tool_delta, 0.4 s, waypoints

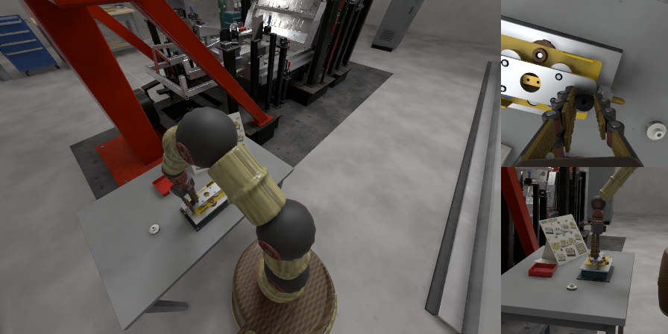R -298 792 419, -1 100 0, -45 0 -89, 26. Base. Camera 923, 0 77 63, 100 0 0

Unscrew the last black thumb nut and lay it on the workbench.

R501501500500500418493 B500500500
